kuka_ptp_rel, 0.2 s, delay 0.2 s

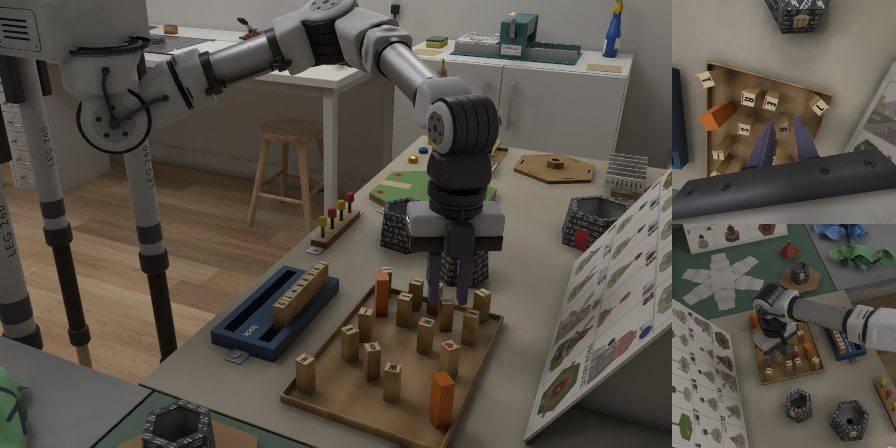R joints -43 110 101 91 70 79 -162, 791 -13 57, 0 0 -100, 88 48 0, 26. Torso joints 518. Camera 987 -705 495, -41 80 -43, 89 46 0

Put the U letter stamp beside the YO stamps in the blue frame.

PTP_REL {A1 0.06, A2 -0.11, A3 0.11, A4 0.01, A5 0.10, A6 -0.12, A7 -0.07}
GRIP(0.0)
